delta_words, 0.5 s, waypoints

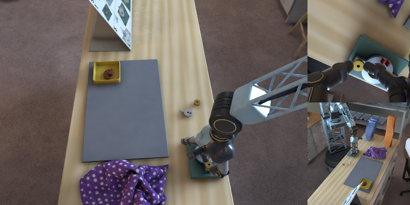R 194 881 426, 0 100 0, -46 0 89, 19, tips 0 -23 176, 30 107 171, 0 19 178, -30 99 175. Camera 952, 1 80 60, 100 -2 0

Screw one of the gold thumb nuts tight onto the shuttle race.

R left 1 down 1 tipaway 0 open 9t500494500i500504498m500506500r500504497
